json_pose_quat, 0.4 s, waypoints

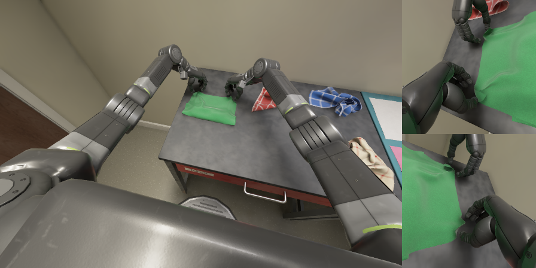R 641 -3 867, 0 0 -100, 58 81 0, 32, tips 15 23 124, 21 70 125, 4 70 125, -12 71 121, -28 72 110. L 640 176 867, 0 0 -100, -59 81 0, 32, tips 15 -23 124, 21 -70 125, 4 -70 126, -13 -70 122, -27 -72 110. Base. Head 14 58. Camera 69 17 1409, 50 13 -86, 24 -97 0
{"right": {"position": [0.641, -0.003, 0.867], "rotation": [0.002, 0.307, 0.952, -0.001], "gripper": 0.032, "thumb": [0.015, 0.023, 0.124], "index": [0.021, 0.070, 0.125], "middle": [0.004, 0.070, 0.125], "ring": [-0.012, 0.071, 0.121], "little": [-0.028, 0.072, 0.110]}, "left": {"position": [0.640, 0.176, 0.867], "rotation": [0.001, 0.309, -0.951, 0.000], "gripper": 0.032, "thumb": [0.015, -0.023, 0.124], "index": [0.021, -0.070, 0.125], "middle": [0.004, -0.070, 0.126], "ring": [-0.013, -0.070, 0.122], "little": [-0.027, -0.072, 0.110]}, "base": [0.000, 0.000, 0.000], "head": [0.238, 1.009]}

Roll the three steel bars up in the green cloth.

{"right": {"position": [0.651, -0.009, 0.889], "rotation": [0.010, 0.325, 0.945, 0.030], "gripper": 0.038, "thumb": [0.015, 0.020, 0.124], "index": [0.021, 0.073, 0.125], "middle": [0.004, 0.073, 0.125], "ring": [-0.012, 0.074, 0.121], "little": [-0.028, 0.075, 0.110]}, "left": {"position": [0.652, 0.181, 0.887], "rotation": [-0.010, 0.331, -0.943, 0.029], "gripper": 0.055, "thumb": [0.015, -0.009, 0.124], "index": [0.021, -0.084, 0.125], "middle": [0.004, -0.085, 0.125], "ring": [-0.013, -0.085, 0.122], "little": [-0.027, -0.087, 0.110]}}
